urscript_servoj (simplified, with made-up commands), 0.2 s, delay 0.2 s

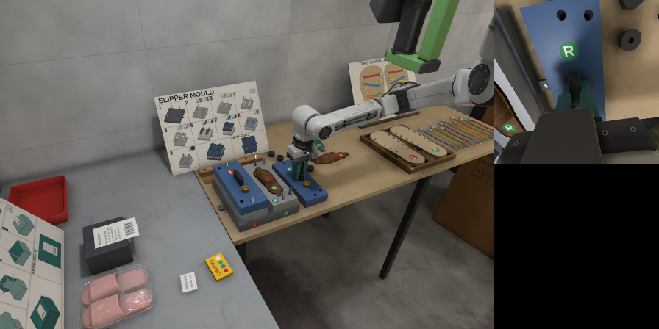R joints 25 62 -109 113 57 -86 91, 711 228 21, 0 0 -100, 5 -100 0, 16. Torso joints 487. Base. Camera -56 762 717, 75 -32 -58, -39 -92 1
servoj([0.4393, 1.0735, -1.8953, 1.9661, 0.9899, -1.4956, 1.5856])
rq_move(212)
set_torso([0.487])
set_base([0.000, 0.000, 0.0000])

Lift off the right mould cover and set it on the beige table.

servoj([0.4411, 1.0720, -1.8987, 1.9637, 0.9875, -1.4938, 1.5841])
rq_move(169)
set_base([0.000, 0.000, 0.0001])
